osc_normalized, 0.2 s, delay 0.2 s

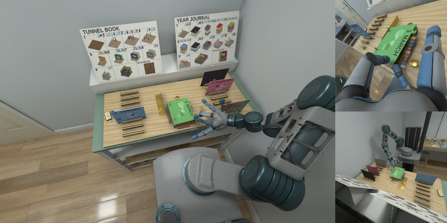R 337 -76 84, 48 71 -51, -13 -51 -85, 16, tips 0 -17 157, 114 0 147, 0 17 157, -112 0 148. Base. Head -10 58. Camera 9 151 738, 52 -9 -85, -17 -99 0

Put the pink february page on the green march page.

[0.057, -0.037, 0.079, -0.201, -0.013, 0.132, 0.80, 0.000, 0.000, 0.000, 0.013, 0.000, -0.016, 0.000, 0.000, 0.000, -0.009, 0.000, -0.005, 0.000, 0.000, 0.000, 0.000, 0.000]
